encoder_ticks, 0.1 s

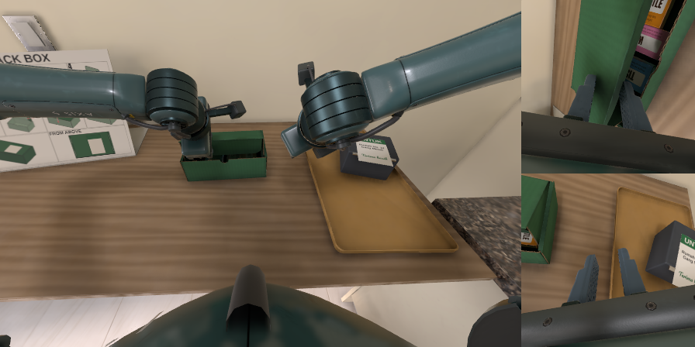R joints 132 30 -117 129 -111 79 78, 457 -124 1036, 74 -15 -66, 19 -89 41, 26. L joints 113 35 -103 118 -115 79 0, 504 110 1007, 66 3 -75, -75 -4 -66, 31. Torso joints 327. Base. Camera 112 -4 1260, 73 -3 -68, -5 -100 0
3554,2394,721,3520,780,2950,2933,26,3334,2449,873,3394,740,2945,2049,31,327,0,0,2048

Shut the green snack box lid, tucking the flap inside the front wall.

3586,2391,713,3523,824,2989,2845,26,3329,2450,878,3386,772,2946,2033,36,327,0,0,2048
